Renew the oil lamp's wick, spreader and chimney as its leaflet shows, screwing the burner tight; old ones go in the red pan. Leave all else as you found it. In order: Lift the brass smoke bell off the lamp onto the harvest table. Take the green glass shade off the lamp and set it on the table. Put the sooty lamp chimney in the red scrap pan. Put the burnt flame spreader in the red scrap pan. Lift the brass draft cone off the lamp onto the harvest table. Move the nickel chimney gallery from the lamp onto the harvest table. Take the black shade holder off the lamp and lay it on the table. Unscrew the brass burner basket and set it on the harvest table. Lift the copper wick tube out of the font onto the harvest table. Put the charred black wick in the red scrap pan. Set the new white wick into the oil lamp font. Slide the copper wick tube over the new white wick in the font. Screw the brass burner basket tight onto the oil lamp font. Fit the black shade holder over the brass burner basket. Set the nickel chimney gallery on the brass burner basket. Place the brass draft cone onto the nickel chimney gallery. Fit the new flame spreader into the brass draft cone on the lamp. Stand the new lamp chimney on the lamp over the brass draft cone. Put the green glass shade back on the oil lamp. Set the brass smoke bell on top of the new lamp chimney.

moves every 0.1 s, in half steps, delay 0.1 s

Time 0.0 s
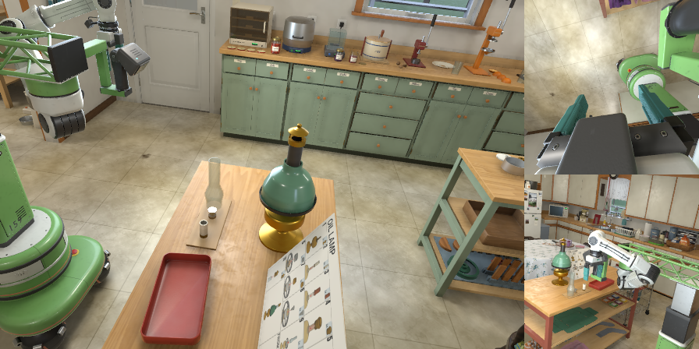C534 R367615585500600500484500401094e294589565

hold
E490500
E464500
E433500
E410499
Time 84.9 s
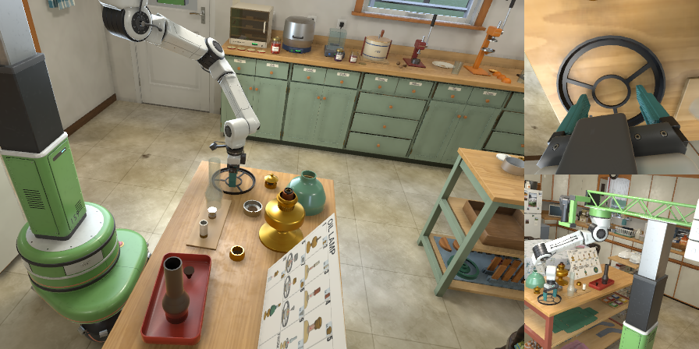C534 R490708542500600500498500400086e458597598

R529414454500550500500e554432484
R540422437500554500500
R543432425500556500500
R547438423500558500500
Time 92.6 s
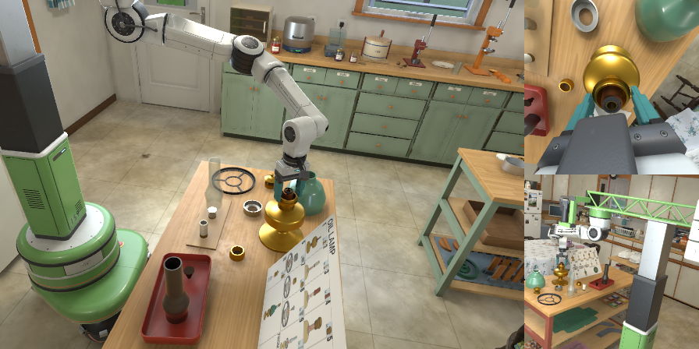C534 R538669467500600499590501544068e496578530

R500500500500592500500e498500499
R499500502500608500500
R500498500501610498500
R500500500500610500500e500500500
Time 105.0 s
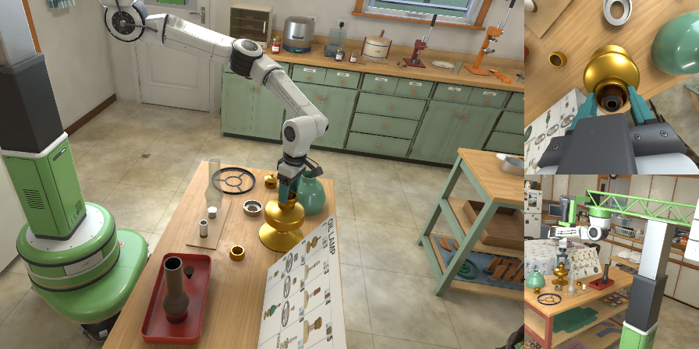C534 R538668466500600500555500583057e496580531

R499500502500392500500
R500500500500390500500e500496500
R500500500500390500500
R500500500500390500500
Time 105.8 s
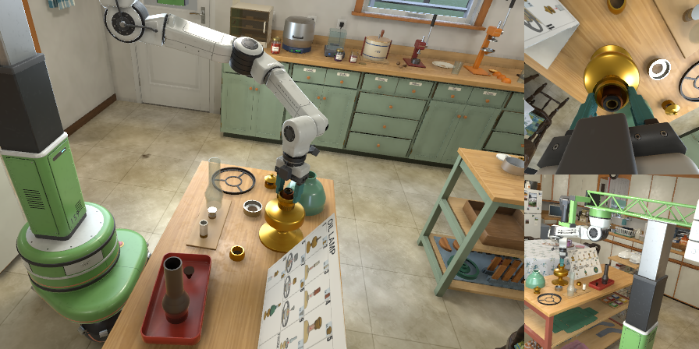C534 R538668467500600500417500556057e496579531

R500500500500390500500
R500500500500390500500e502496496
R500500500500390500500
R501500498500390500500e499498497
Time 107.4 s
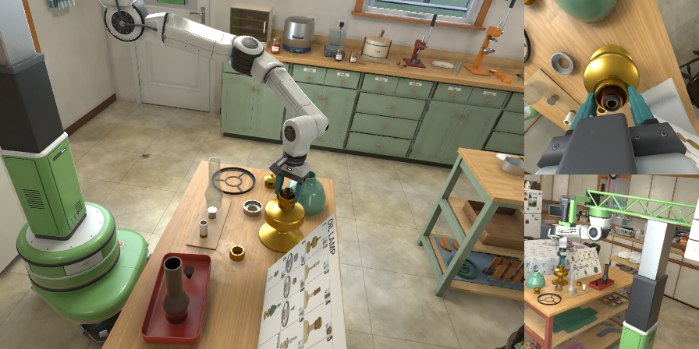C534 R538668466499600500590501457058e496578530

R501500503500390500500e502496501
R499500502500396500510
R499500502500434500500
hold
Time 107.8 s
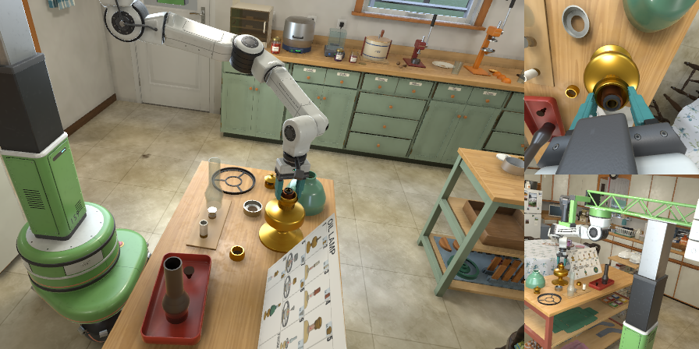C534 R538668466500600499591501541057e496577530

hold
R500500500
hold
hold
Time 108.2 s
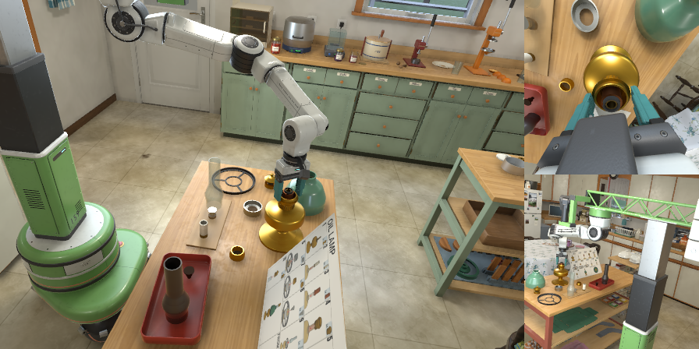C534 R538668467500600499590501544067e496577531

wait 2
R500500500500546500500
R500500500500590500500e501498498
R498498499500608500500
R498498499500610500500
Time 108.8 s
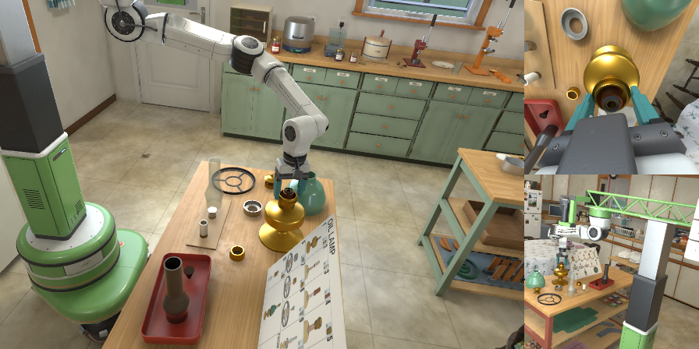C534 R538668467499600499599501513068e496577530

R500498500500610500500e498500499
R499500502500610500500
R500500500500610500500
R500500500500610500500e500502500
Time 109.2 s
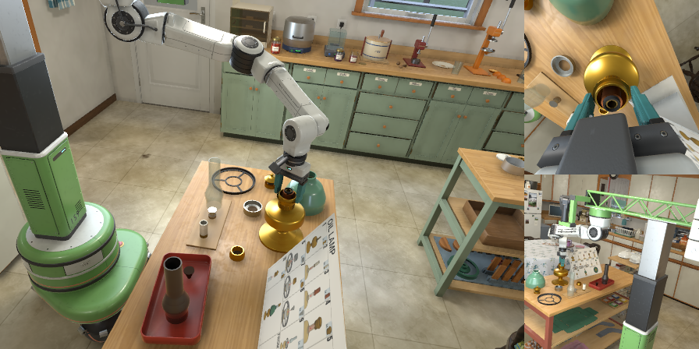C534 R538668467499600500577500436068e496578530

R500498500501610498500
R500498500501610498500e500498500
R500500500500610500500
R500500500500610500500e500500500
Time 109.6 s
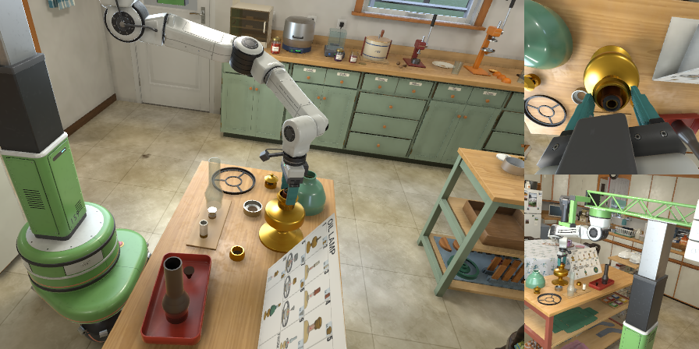C534 R538668466500600500505500400068e496578531

R499500502500610500500
R500496500500610500500
R500498500502610501500e499498497
R500500500500610500500
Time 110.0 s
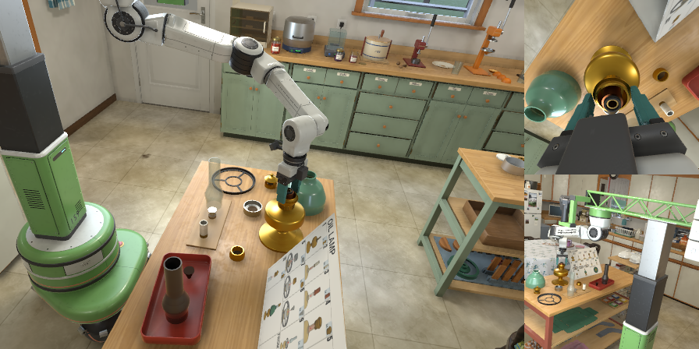C534 R538668467500600500430500428068e496579531

R500498500500610500500e500498500
R500500500500610500500
R501498498501610498500e500500500
R498500499500610500500
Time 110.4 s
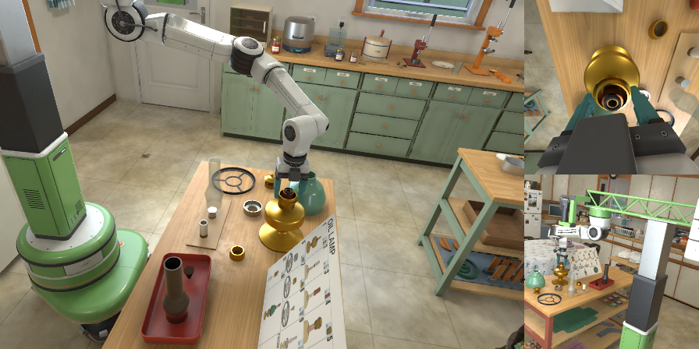C534 R538668467500600500400500502068e496579531

R499498502500610500500e501496503
R499500502500610500500
R500498500500610500500
R500498500500610500500e499502502
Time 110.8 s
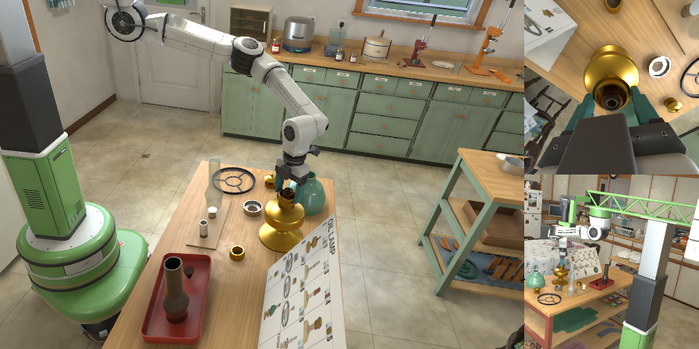C534 R538668467500600500434500575068e496579531

R500500500498610499500
R498500499500610500500e500500500
R498500499500608500500
R501498498500602500500e500496500
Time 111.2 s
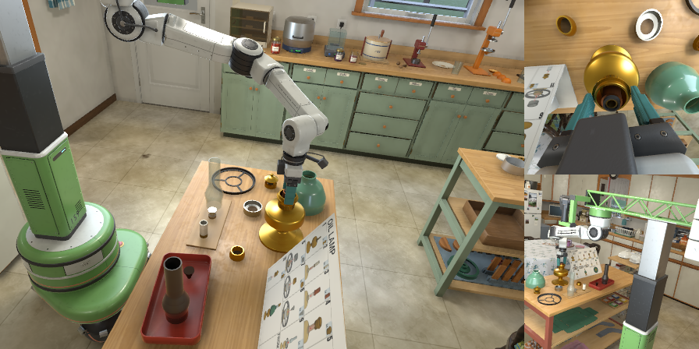C534 R538668467500600500510500600068e496580531

R499500502500564500500
R500498500500524500500
hold
R500500500500500500483
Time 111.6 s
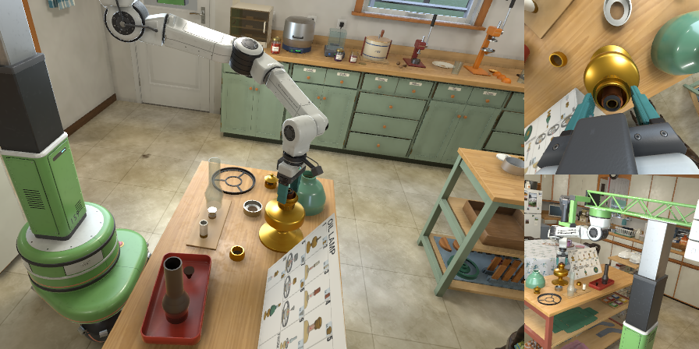C534 R538668467500600500556500583067e496579531

hold
hold
hold
hold
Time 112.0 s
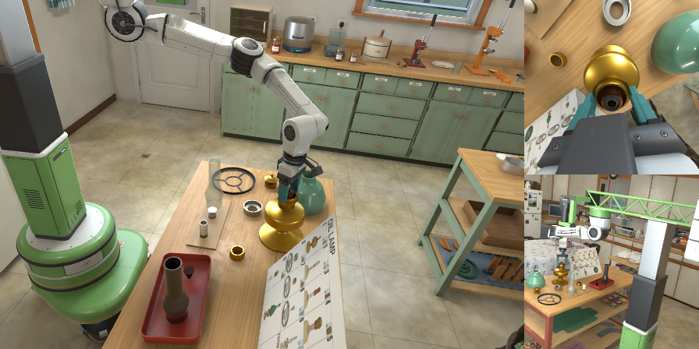C534 R538668466500600500556500583058e496579531

hold
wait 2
R500498500500454500490
R500498500500410500500e500498500
R500498500500394500500
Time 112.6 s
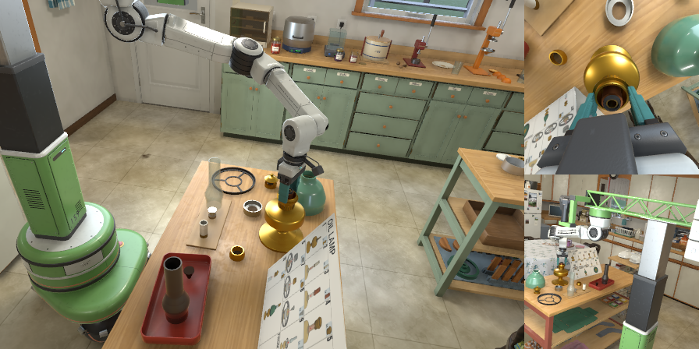C534 R538668466500600500545500589058e496580531

R500498500500394500500e500496500
R500498500500394500500
R500498500500394500500e500498500
R500498500500392500500
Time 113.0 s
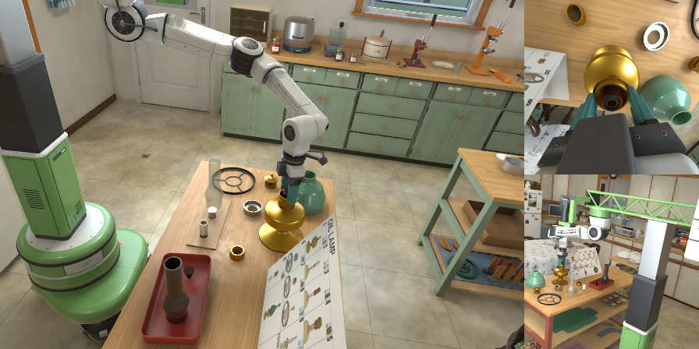C534 R538668467500600500468500595058e496579531

R500498500500392500500e501494498
R500498500500392500500
R500498500500394500500
R500498500500394500500e501498498
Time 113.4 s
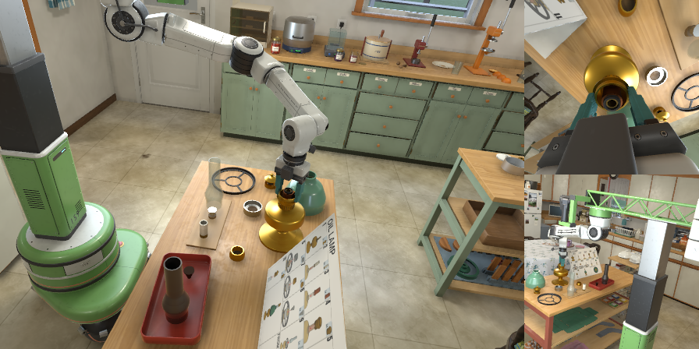C534 R538668467500600500406500533058e496579531

R500498500500392500500
R500498500500392500500e502494496
R500498500500394500500
R500498500500394500500
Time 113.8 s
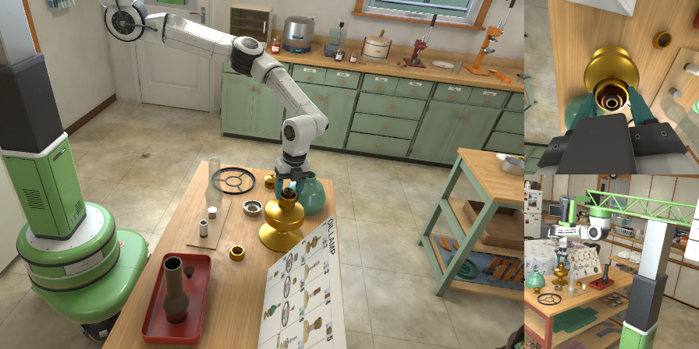C534 R538668467500600500406500465058e496578531

R500498500500392500500e501498498
R500498500500392500500
R500498500500392500500e501498498
R500496500500394500500
